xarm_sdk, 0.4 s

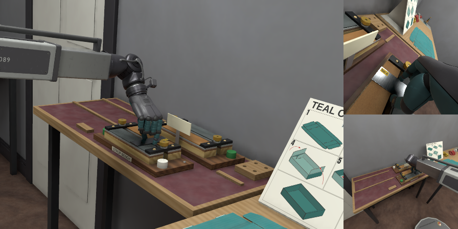R 677 133 61, 1 -2 -100, 27 -96 2, 15, tips 15 22 122, 16 72 123, 7 32 70, -8 28 65, -16 31 57. Base. Camera 200 -1090 527, 39 88 -28, 92 -38 9
arm.set_servo_cartesian([677.3, 133.3, 61.1, 179.0, -0.3, 15.8])
arm.set_gripper_position(137)
arm.move_thumb(15.4, 22.0, 121.8)
arm.move_index(15.7, 71.6, 123.0)
arm.move_middle(6.6, 32.5, 70.0)
arm.move_ring(-8.0, 28.3, 65.3)
arm.move_little(-16.4, 31.1, 56.6)
base.move(0.0, 0.0, 0.0)

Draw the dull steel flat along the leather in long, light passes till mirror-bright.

arm.set_servo_cartesian([664.3, 180.1, 59.8, 179.0, -0.3, 15.8])
arm.set_gripper_position(1)
arm.move_thumb(16.1, 36.8, 117.9)
arm.move_index(17.4, 55.5, 120.1)
arm.move_middle(6.5, 32.4, 69.9)
arm.move_ring(-8.1, 28.4, 63.9)
arm.move_little(-15.9, 31.1, 57.1)
base.move(0.0, -0.1, 0.0)
